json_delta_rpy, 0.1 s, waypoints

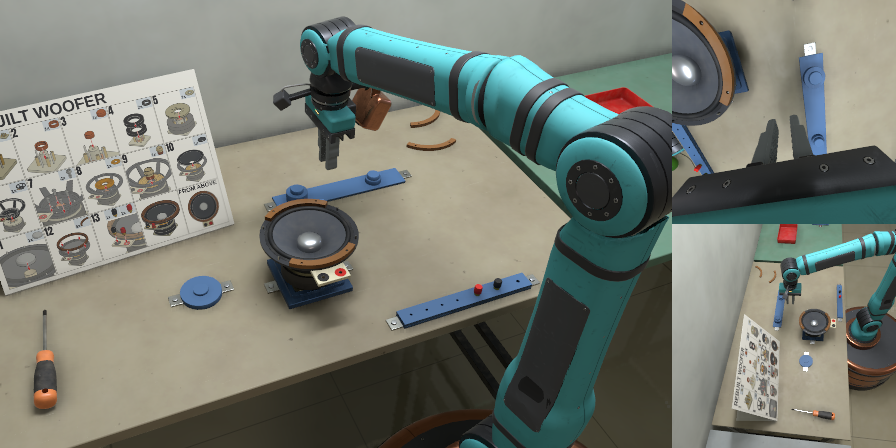R 554 197 146, 0 1 -100, 98 19 0, 18. Camera -450 467 901, 72 -21 -66, -25 -97 3

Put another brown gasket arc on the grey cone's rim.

{"arm": {"position": {"x": 30.8, "y": -34.9, "z": -7.8}, "rotation": {"roll": -0.7, "pitch": -0.2, "yaw": -2.5}, "grip": 0.19}}
